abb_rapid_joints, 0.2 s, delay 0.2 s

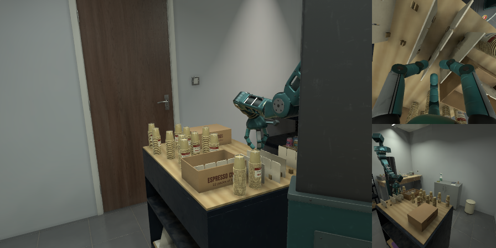R joints -51 30 65 -44 -94 -93, 440 305 143, 5 -4 -100, -76 64 -7, 28, tips 0 -23 153, 19 11 153, -19 11 152. Torso joints 845. Base. Camera -774 72 534, 87 44 -22, 43 -90 -5
MoveAbsJ [-50.7,30.1,64.7,-43.9,-93.9,-92.9], vmax, fine, tool0;
g_MoveTo 27.9;
Set_thumb [0.0,-22.6,152.6];
Set_index [19.1,11.0,152.7];
Set_middle [-19.2,11.1,152.4];
Set_torso [845.0];
Set_base [0.0,0.0,0.0];

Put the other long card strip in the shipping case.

MoveAbsJ [-50.7,30.7,58.0,-43.7,-89.5,-88.8], vmax, fine, tool0;
g_MoveTo 22.7;
Set_thumb [0.0,-20.5,151.6];
Set_index [16.1,10.0,151.6];
Set_middle [-17.2,10.1,151.4];
Set_base [-0.1,0.0,0.0];
